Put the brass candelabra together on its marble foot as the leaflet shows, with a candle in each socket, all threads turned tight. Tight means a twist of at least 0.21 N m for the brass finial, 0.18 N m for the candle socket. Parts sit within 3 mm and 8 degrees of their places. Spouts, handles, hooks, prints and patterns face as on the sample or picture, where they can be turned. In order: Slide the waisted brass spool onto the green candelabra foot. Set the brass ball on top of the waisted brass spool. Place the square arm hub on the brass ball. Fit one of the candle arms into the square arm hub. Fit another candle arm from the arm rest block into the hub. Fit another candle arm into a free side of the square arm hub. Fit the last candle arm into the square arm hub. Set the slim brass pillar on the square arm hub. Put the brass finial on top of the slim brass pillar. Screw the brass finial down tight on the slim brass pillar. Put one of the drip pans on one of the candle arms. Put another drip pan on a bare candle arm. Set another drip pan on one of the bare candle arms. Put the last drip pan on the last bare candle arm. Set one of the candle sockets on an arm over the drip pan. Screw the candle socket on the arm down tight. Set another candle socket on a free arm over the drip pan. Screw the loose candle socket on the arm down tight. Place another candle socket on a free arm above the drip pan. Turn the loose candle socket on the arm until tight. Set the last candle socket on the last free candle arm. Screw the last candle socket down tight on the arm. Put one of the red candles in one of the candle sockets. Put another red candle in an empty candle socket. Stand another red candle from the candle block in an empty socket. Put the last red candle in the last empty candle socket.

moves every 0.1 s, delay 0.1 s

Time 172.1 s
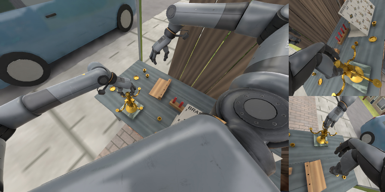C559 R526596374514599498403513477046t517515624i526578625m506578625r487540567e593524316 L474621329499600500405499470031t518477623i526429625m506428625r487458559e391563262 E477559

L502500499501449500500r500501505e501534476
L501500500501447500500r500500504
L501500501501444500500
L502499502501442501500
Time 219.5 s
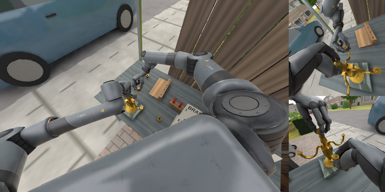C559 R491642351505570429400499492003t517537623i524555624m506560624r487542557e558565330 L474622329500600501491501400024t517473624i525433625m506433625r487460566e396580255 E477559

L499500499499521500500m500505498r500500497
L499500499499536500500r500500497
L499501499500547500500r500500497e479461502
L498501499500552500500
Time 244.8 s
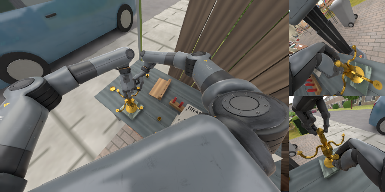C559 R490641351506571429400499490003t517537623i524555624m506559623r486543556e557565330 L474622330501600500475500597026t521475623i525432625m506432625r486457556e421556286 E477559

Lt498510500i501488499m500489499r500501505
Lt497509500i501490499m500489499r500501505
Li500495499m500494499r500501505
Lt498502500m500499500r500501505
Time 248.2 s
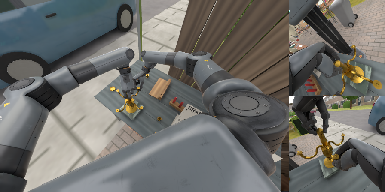C559 R490641351505571429400499491004t517537623i524555624m506559624r486543556e558565330 L474622330501600500475500597022t517472623i525434624m506433624r487460560e421556286 E477559

L500500500500473500500
L500500500500462500500t503478493
L501500500500457500500t506476491i499511496m500514494r500499499e465503479
L501500500500458500500t509473490i499512496m500516493
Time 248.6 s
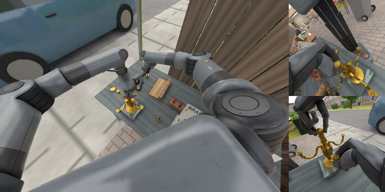C559 R490642351505571429400499491004t517537623i524555624m506559624r486543556e558565330 L474622330500600500444500583022t513472623i525435624m506432625r487459558e414557283 E477559

L501499500500465500500t511471489i499513496m500517493r500499499e471498480
L501499500501479499500t513471489i499513496r500499499
hold
hold
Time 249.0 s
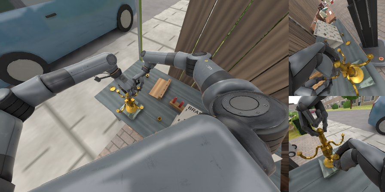C559 R490642351505571429400499491004t517537623i524555624m506559624r486543556e558565330 L474622330500600500412500548021t512471623i525434624m506433624r486458557e403557276 E477559

L500500500500483500500
L500500499500467500500
L500500498500461500500i499515495m500514494e474493477
L500500498500464500500
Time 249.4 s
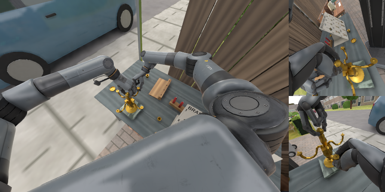C559 R490642351505571429400499491004t517537623i524555624m506559624r486543556e558565329 L474622330500600501403500525021t516472623i525433624m506435624r486457556e398556271 E477559

L500500498500477499500
L500500498500491499500
hold
hold
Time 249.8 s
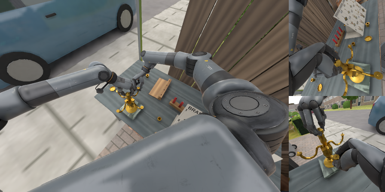C559 R490642351505571429400499491004t517537623i524555624m506559624r486543556e558565329 L474622330501600501400501490021t517471623i525433624m506435624r486457556e392554266 E477559

Lt505478493i499512497m500510496
Lt502492498i500504499m500504499
Lt500501500i500499500m500499500
Lt500501500i500499500m500499500
Lt500502500i500499500m500498500
Lt500502500i500498500m500498500
Rm500492496 Lt500506500i501494500m500494499r500501502
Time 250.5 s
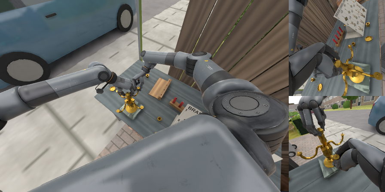C559 R490642351505571429400499491004t517537623i524555624m506559624r486543556e558565329 L474621330501600501401501490027t517474623i526430624m506432625r486457556e392554266 E477559

Lt500511500i501490500m500489499r500501505
Lt500509500i501493500r500501505
Li500497500m500495500r500501505
Lr500501505
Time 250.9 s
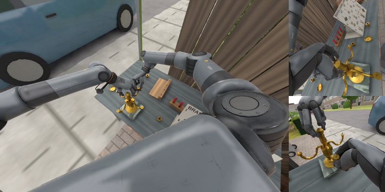C559 R490642351505571429400499491004t517537623i524555624m506559624r486543556e558565330 L474622329501600501400501490046t517484623i526422625m506421624r487458561e392554266 E477559

Lr500501505
hold
hold
R498500501500497500500
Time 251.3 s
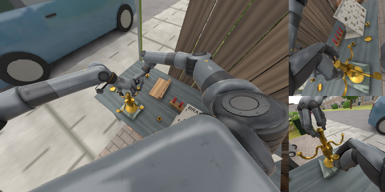C559 R490642351505571429400499491004t517537623i524555624m506559624r486543556e558565330 L474622329501600501400501490047t517485623i526422625m506421624r487460566e392554266 E477559

R496500502500495500500
R496500502500496500500
hold
R500500500
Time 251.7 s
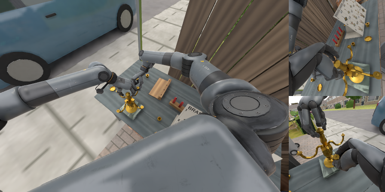C559 R489642352509571430401499486003t517537623i524555624m506559623r486543556e554566330 L474622329501600501400501490047t517485623i526422625m506421624r487460566e392554266 E477559

hold
Lt500497500i500503500m500502500
Lt500495500i500505500m500504500
Lm500504500
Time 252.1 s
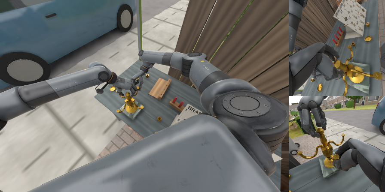C559 R489642351509571430401498486003t517537623i524555624m506559623r486543556e553566330 L474622329500600501400501490044t517484623i526423625m506422624r487460566e392554266 E477559

Lt500496500i500505500m500504500
Lt500497500i500505500m500504500
Lt500497500i500505500m500504500
Lt500497500i500505500m500504500
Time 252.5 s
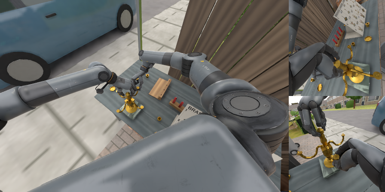C559 R489642352509571430401498486003t517537623i524555624m506559623r486543556e553566330 L474622329500600501400501490034t517479623i526430625m506428624r487460566e392554266 E477559

Lt500497500i500505500m500504500
Lt500497500i500499500m500504500
Lt500497501i500499500m500504501
Lt500497500m500499500
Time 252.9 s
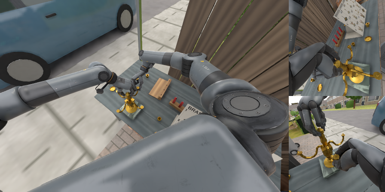C559 R489642351509571430401498486003t517537623i524555624m506559623r486543556e553566330 L474622329501600501400501490027t517475623i525432625m506432624r487460566e392554266 E477559

Lt500496500
L500500500t500499500i500501500m500502500
Lt500490498i499506499m500508498r500500499
Lt501480494i499512497m500513496r500500497
Lt503472490i499515496m500515494
Lm500515494r500500497
Lt503471489i499514496m500516494r500500497
Li499515495
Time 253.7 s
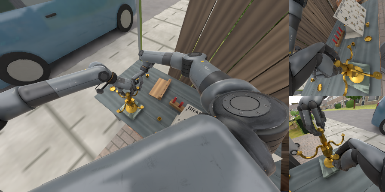C559 R489642351509571430401499486003t517537623i524555624m506559623r486543556e553566330 L474622329500600501400501490022t517472623i525434625m506433624r487460563e392554266 E477559

Lr500500497
hold
L500500500500502500500t504470488m500516493r500499497
L500500500500510500500t504469488i499515495
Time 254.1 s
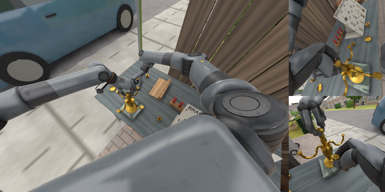C559 R489642352509571430401499486003t517537623i524555624m506559623r486543556e553566330 L474622329501600501400501491022t517472623i525434624m506434625r487459560e392554266 E477559

L500500500500520501500r500499498
L500500500500528501500r500499498
L500500500500532500500
L500499500500530500500e520499519
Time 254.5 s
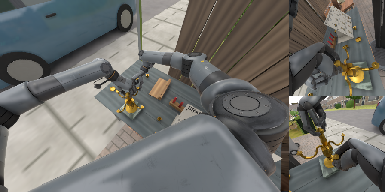C559 R489642351509571430401499486003t517537623i524555624m506559623r486543556e553566330 L474622330500600501403500522021t518472623i525434624m506434625r487458557e396556270 E477559

L500499500500526500500
L501499500500516500500
hold
hold
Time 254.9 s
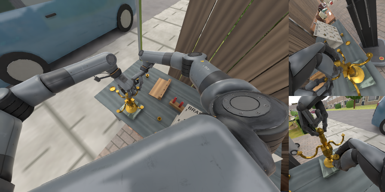C559 R489642351509571430401498486003t517537623i524555624m506559623r486543556e553566330 L474622330501600501414500551021t519472624i525434624m506434624r486458556e403556276 E477559

R499500500500499500500
R499500501
hold
Lt500469488r500499500
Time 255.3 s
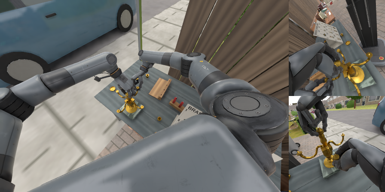C559 R489642352509571430401498485003t517537623i524555624m506559623r486543556e553566330 L474622330501600501414500550021t519472624i525434624m506434624r486458556e403556276 E477559

hold
hold
L500499500500510500500
L500499500500519500500
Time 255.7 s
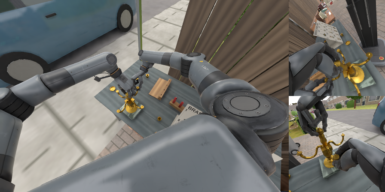C559 R489642352509571430401498485003t517537623i524555624m506559623r486543556e553566330 L474622330501600501414500552021t518472623i525434624m506434624r486457556e403556276 E477559

L500499500500522501500
L500499500500521501500
L500499500500514500500
hold
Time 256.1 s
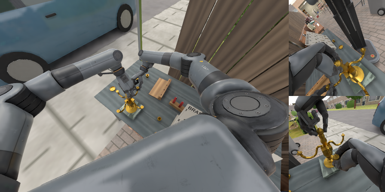C559 R489642352509571430401498485003t517537623i524555624m506559623r486543556e552566330 L474622330500600501434500575021t518472623i525434624m506434624r486457556e410556281 E477559

R500500500
hold
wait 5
L500499500500499500500t499484495i500508498m500508497
L500499500500495500500t501500500i500501500m500501500
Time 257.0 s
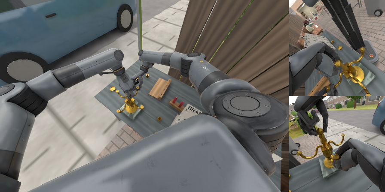C559 R489642352509571430401498485003t517537623i524555624m506559623r486543556e553566330 L474622330501600501435500576021t518472623i525434624m506434624r486457556e411557281 E477559

L500499500500487500500t500501500i500499500m500499500e490496495
L500499500500479500500t500501500i500498500m500499500
L500499499500469500500t500501500i500498500m500498500
L500500499500461500500t500502500i500498500m500498500
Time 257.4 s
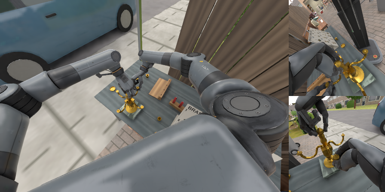C559 R489642352509571430401498485003t517537623i524555624m506559623r486543556e552566330 L474621330500600501422500562026t518474624i525432625m506432625r486457556e407556279 E477559

L500501499500457500500t500505500i500496500m500496500r500502504
L500501499500458499500t499504500r500503506e472492475
L500500499500463499500t499502500i500499500r500502507
L500499499500469499500r500501506
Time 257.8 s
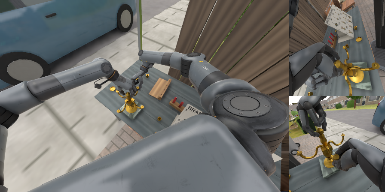C559 R489642352509571430401498485003t517537623i524555624m506559623r486543556e553566330 L474621330500600500400500507033t518478624i526428625m506429625r487459560e395554269 E477559

L501500499500482500500r500500504
L501500499500494500500
Lr500500501
Lr500500501
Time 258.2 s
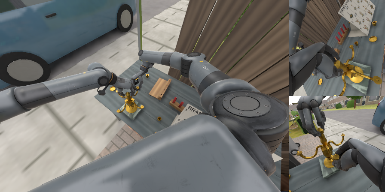C559 R489641352509571430401498485003t517537623i524555624m506559623r486543556e553566330 L474621329500600500402500478034t517479624i526429625m506428625r487460566e390552265 E477559

hold
hold
L500501500
L499502501
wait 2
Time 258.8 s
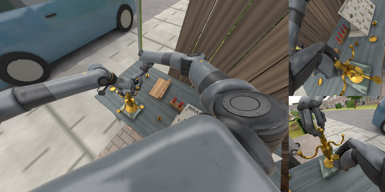C559 R489641352509571430401498485003t517537623i524555624m506559623r486543556e553566330 L474621329500600500402500478034t517479624i526429625m506428625r487460567e390552265 E477559

hold
Lt500494500i500505500m500506500
hold
Lt500494500i499505500m500506500
Lt500495500i500500499m500500499
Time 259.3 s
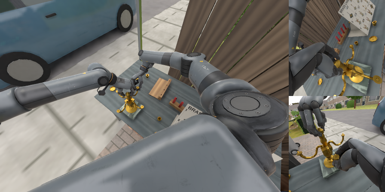C559 R489641352509571430401498485003t517537623i524555624m506559623r486543556e553566330 L474622330500600500402500478027t517474624i525431625m506431625r487460567e390552265 E477559

Lt500494498i500504499m500504498
Lt501482494i499510497m500510496r500500497
Lt503472489i499516496m500516494
Lt503470488i499517495m500517493r500500497
Li499517495r500500497
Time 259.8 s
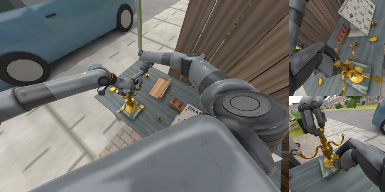C559 R489641352509571430401498485003t517537623i524555624m506559623r486543556e553566330 L474622329500600500402500479022t517471623i525433624m506433625r487460564e390552265 E477559

Lr500500497
Lr500500497
Lr500500497
hold
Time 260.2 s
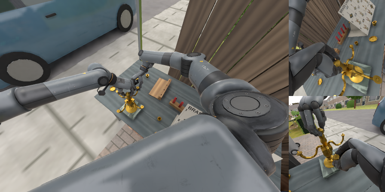C559 R489641352509571430401498485003t517537623i524555624m506559623r486543556e553566330 L474622329500600500402500478022t517471623i525433625m506433625r487460560e390552265 E477559

Lt504471488r500499497
hold
L501499500
Lr500499499
hold
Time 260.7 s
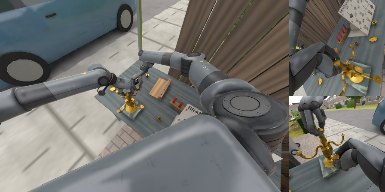C559 R489641352509571430401498485003t517537623i524555624m506559623r486543556e553566330 L474622329500600500402500478022t517471623i525433624m506433624r487458557e390552265 E477559

hold
L500499500500510500500
L500499501500521500500
L500499500500529500500
L500499500500532500500
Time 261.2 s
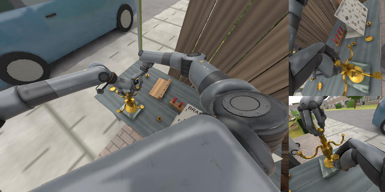C559 R489641352509571430401498485003t517537623i524555624m506559623r486543556e553566330 L474622330500600500400500493021t519471623i525433625m506434624r486458557e392553267 E477559

L500499500500531500500
L500498499500526500500e517500516
L500498499500516500500t498471488m500514494r500499500
hold
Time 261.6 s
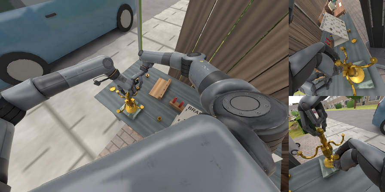C559 R489641351509571430401498485003t517537623i524555624m506559623r486543556e553566330 L474622330501600500406500535021t521471623i525433625m506435624r486458557e400556273 E477559

hold
L500499499500513501500
L500499499500523501500t496471488
L500498499500518500500
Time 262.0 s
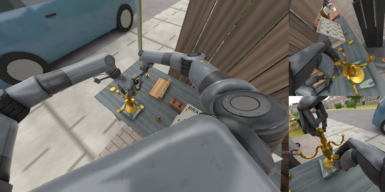C559 R489641352509571430401498485003t517537623i524555624m506559623r486543556e553566330 L474622330500600500411500546021t521471623i525433625m506435624r486457557e403556276 E477559

hold
hold
L499499499500514501500t494471488
L499499499500525501500
